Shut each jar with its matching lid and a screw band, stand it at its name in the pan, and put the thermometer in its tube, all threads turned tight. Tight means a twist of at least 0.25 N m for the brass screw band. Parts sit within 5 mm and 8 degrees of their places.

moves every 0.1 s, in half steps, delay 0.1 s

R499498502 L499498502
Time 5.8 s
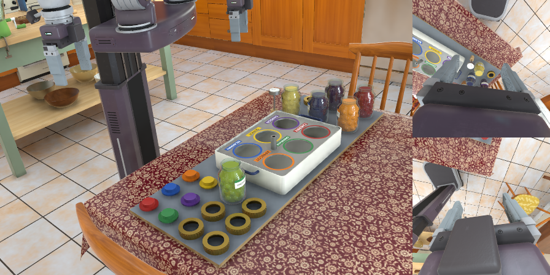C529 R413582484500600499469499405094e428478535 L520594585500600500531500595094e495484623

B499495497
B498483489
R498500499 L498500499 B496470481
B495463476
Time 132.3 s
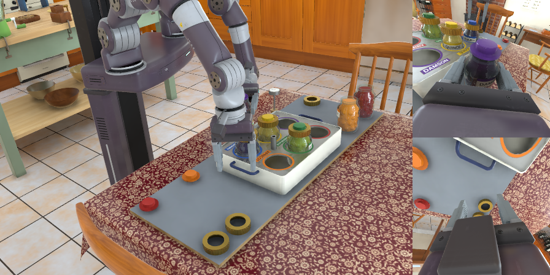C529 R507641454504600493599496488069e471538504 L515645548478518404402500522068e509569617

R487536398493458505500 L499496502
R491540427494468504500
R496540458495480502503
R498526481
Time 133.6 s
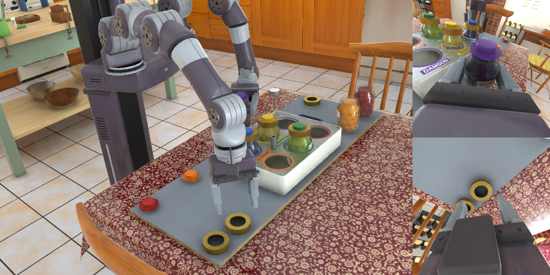C529 R504652434502599490599499517072e470561492 L515645548478518404402500522068e509569617

R500496504
hold
hold
hold
R498518504499510502500
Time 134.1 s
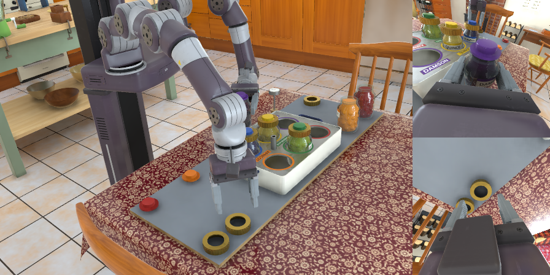C529 R505651434502599490599499517072e470560492 L515645548478518404402500522068e509569617

R497538505499520502500
R499548506499520502500
R500544504498514499500
R498536504
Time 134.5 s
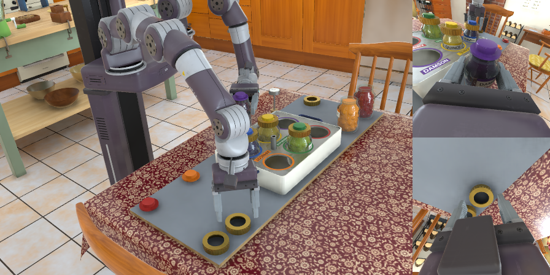C529 R505660435500599490600501506072e471566491 L515645548478518404402500522068e509569617

R497526501
R499514502
hold
hold
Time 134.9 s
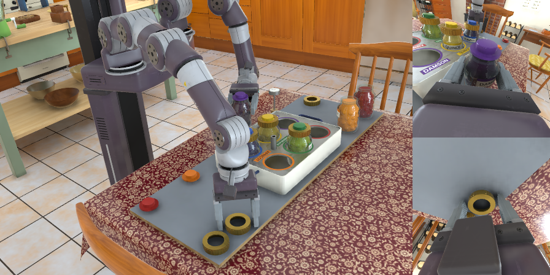C529 R505665435500599489600500504072e471571491 L515645548478518404402500522068e509569617

R498496504500500500475
hold
hold
hold
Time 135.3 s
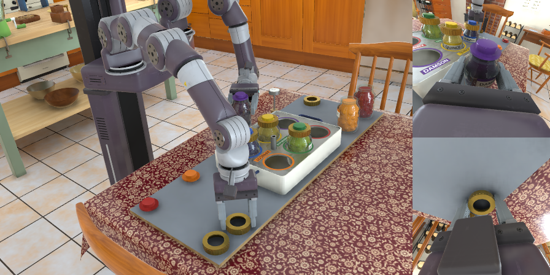C529 R505665435500599489600500504058e472571491 L515645548478518404402500522068e509569617

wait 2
R498468504
R498436504
R498414513500498500500
R499408524502496501500
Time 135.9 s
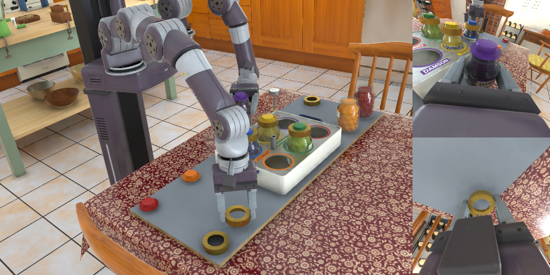C529 R505657435501599489600500504058e471566492 L515645548478518404403500522068e509569617

R501410543502492501500
R503418562502488501500
R506434583500484500500
R508450597502480501500
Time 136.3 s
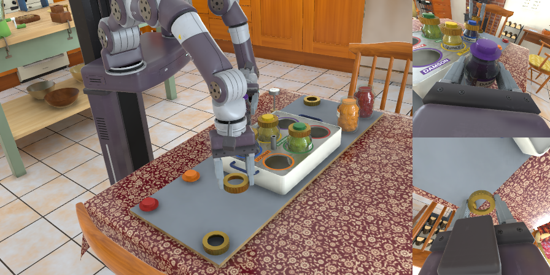C529 R506639444502599489599500511058e470547498 L515645548478518404403500522068e509569617

R509464609502476501500
R509476613502474501500
R510482616502474501500
R510482616502472501500
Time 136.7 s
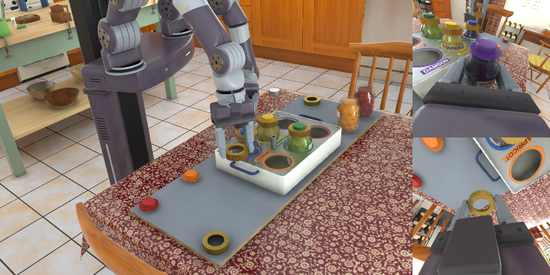C529 R508633467503599489596500528058e470531510 L515645548478518404403500522068e509569617

R510482616502470501500
R510482616502468501500
R510482616502466501500
R510482616503464499500
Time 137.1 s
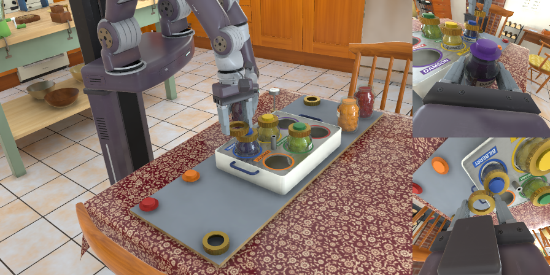C529 R511629490505599489587501548058e470522524 L515645548478518404402500522068e509569616

R509482615503462499500
R509484615502462501500
R510484616502460501500
R511484614502458501500
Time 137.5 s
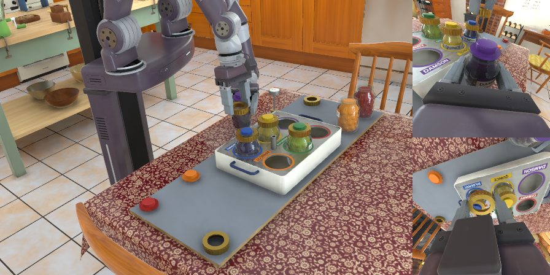C529 R513626514507599491571501570058e468515537 L515645548478518404402500522068e509569617

R510484616504458502500
R510488616504456502500
R511498614503456499500
R510512607503458499500
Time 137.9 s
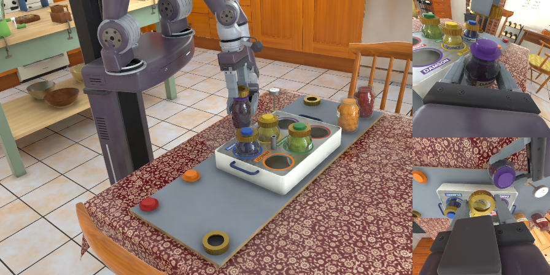C529 R516623538509599494546502589058e467512549 L515645548478518404402500522068e509569616

R505528576503470499500
R501538540503484499500
R499530515503494499500
R499514506
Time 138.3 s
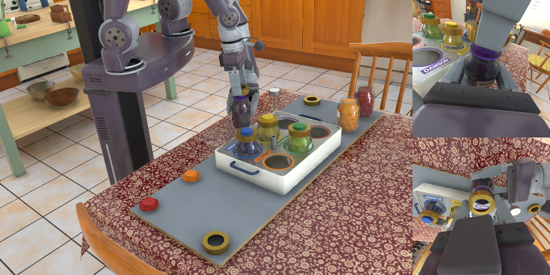C529 R517630552510599496529501596058e470514555 L515645548478518404402500522068e509569616

hold
hold
hold
hold
hold
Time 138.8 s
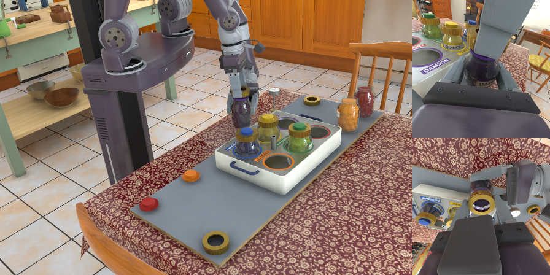C529 R517631552510599497529500596058e472515556 L515645548478518404402500522068e509569617

hold
hold
R498500499
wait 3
R496506500
R493512501
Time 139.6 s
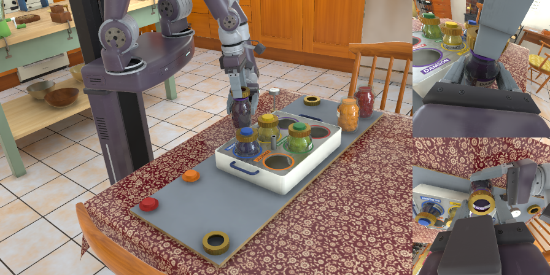C529 R517631552510599497529500596058e472516555 L515645548478518404402500522068e509569617

R495514502
R497512501
hold
R497502501
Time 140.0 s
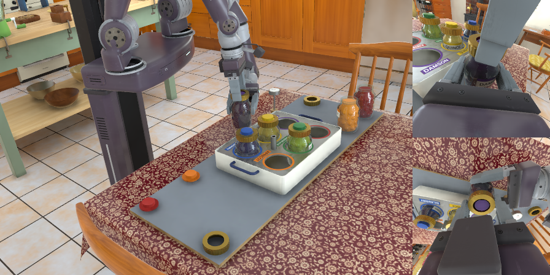C529 R517634552510599497529500596058e473517555 L515645548478518404402500522068e509569616

hold
hold
hold
R497502501
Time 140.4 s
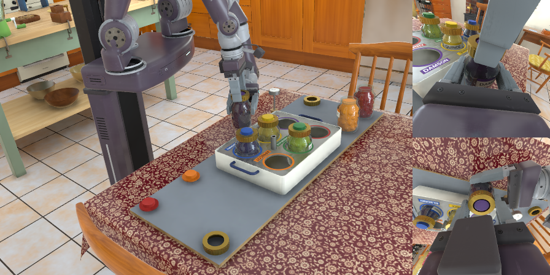C529 R517634552510599497529500596058e473517555 L515645548478518404403500522068e509569616

R497504501
R497504501
R497502501499500502510
hold
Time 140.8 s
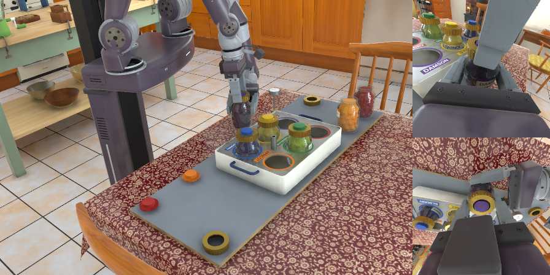C529 R517635552510599497529500596058e474518555 L515645548478518404402500522068e509569616

hold
hold
hold
R500498500502500510500
R500496500506500519479
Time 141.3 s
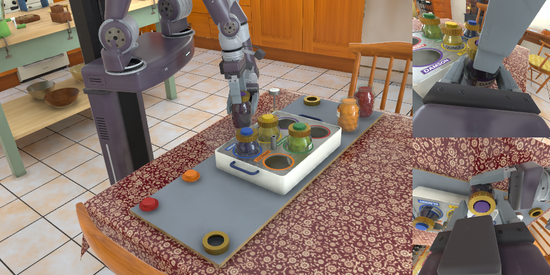C529 R517635552509600497529500596068e474518555 L515645548478518404402500522068e509569617

R500496500506500516500
hold
hold
hold
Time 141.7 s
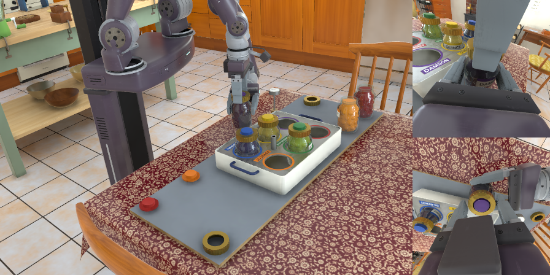C529 R517635552499600500529500596068e477519554 L515645548478518404402500522068e509569617

hold
R499500502500506500500
R499500502500536500500
R497500501498570499500
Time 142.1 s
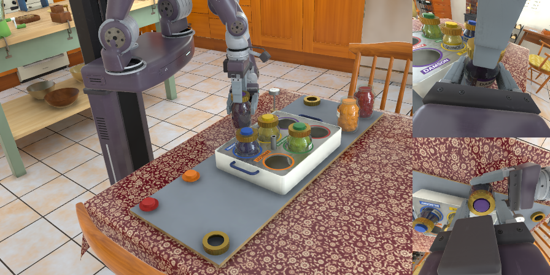C529 R517635552499600500530500595058e477520554 L515645548478518404402500522068e509569617

R497500501498596499500
R497502501498610499500
R498502499498614499500 L497496501499498502500
R498500499498616499500
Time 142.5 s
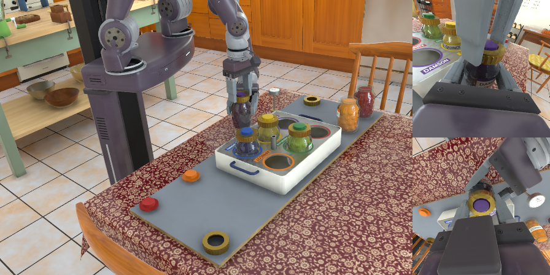C529 R517635552499600500587501549058e478520554 L515645548478518404402501522068e509569616

R498500499498618499500
R499500502497616496500 L499496502
R499500502497616496500
R499500502497616496500
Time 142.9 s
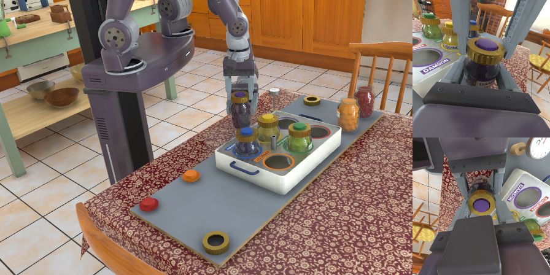C529 R517635552499600500597501477058e478520554 L515645548479518404402501522068e509570616

R498500499496616498500
R498500499496616498500
R498500499496616498500
R498500499496616498500 L499496502
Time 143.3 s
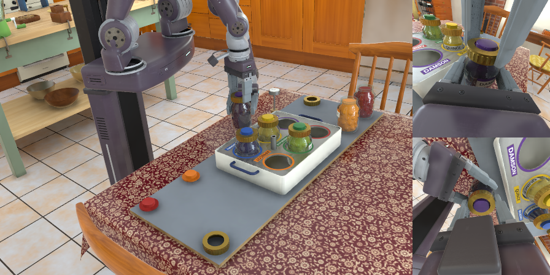C529 R517635552499600501546501411058e478520554 L515645548479517404402501522068e509570616

R498500499496616498500
R498500499495616497500
R496502500496616500500
R496502500496616500500
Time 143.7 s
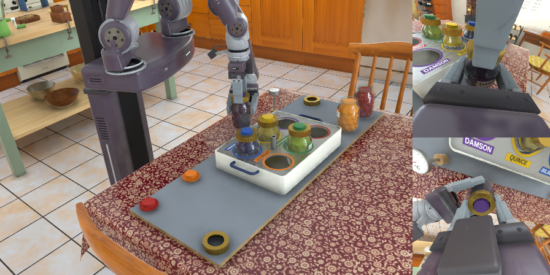C529 R517635552500600501463501407058e478520554 L515645548479516404402500522068e509570616

R497500501497618501500
R497500501497616501500
R497500501497616501500
R497502501497616501500
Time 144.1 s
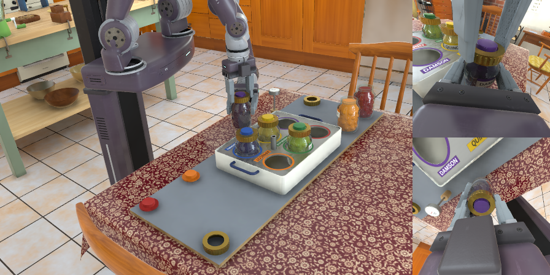C529 R517636552500600500405500467058e477520554 L515645548479517404402500522068e509570617

R497502501499616502500
R497500501498618499500
R497500501498618499500
R497500501498614499500
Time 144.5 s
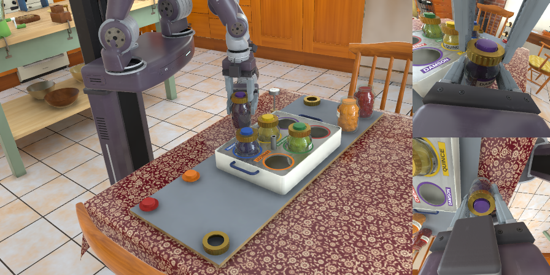C529 R517636552500600500414500551058e478520554 L515645548479517404402500522068e509570617

R497500501498604499500
R497500501498588499511
R497500501498552499500
R500500500499520497500
